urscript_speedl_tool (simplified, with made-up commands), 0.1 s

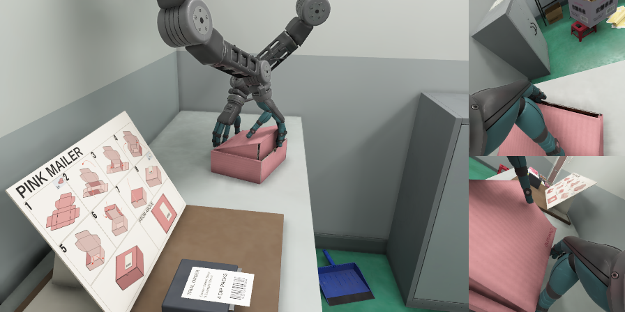R -9 497 1271, -1 100 0, -52 0 -86, 96, tips 13 -12 123, 21 105 124, 4 106 125, -13 107 122. L 109 441 1150, -32 94 -9, -91 -34 -26, 96, tips 15 12 123, 21 -106 124, 4 -106 125, -12 -109 121. Base. Camera 1358, 1 40 92, 100 -1 0

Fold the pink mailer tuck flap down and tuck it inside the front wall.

right: speedl(in_tool([0.000, 0.000, 0.000, 0.00, 0.00, 0.00]), a=5)
right: rq_move(2)
right: set_thumb([0.000, 0.000, 0.000])
right: set_index([0.000, 0.000, 0.000])
right: set_middle([0.000, 0.000, 0.000])
right: set_ring([0.000, 0.000, 0.000])
left: speedl(in_tool([0.005, -0.009, 0.004, 0.00, 0.00, 0.00]), a=5)
left: rq_move(0)
left: set_thumb([0.000, 0.000, 0.000])
left: set_index([0.000, 0.000, 0.000])
left: set_middle([0.000, 0.000, 0.000])
left: set_ring([-0.005, 0.013, 0.003])
set_base([0.000, 0.000, 0.00])
